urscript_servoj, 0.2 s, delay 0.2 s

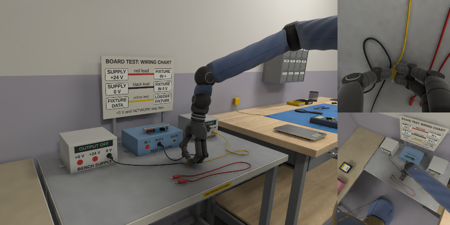R joints 97 46 -119 109 -57 -1 -18, 707 -241 14, 3 16 -99, -98 19 0, 3, tips 0 -14 159, 15 12 160, -15 11 159. Torso joints 763. Base. Camera 146 471 437, 68 -69 -23, -71 -70 3
servoj([1.6866, 0.8104, -2.0761, 1.9076, -0.9948, -0.0170, -0.3188])
rq_move(251)
set_thumb([0.000, -0.014, 0.159])
set_index([0.015, 0.012, 0.160])
set_middle([-0.015, 0.011, 0.159])
set_torso([0.763])
set_base([0.000, 0.000, 0.0000])

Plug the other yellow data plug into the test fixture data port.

servoj([1.6808, 0.8181, -2.0715, 1.9332, -0.9961, -0.0377, -0.2781])
rq_move(250)
set_thumb([0.000, -0.013, 0.159])
set_middle([-0.015, 0.012, 0.160])
set_base([0.000, 0.000, 0.0001])
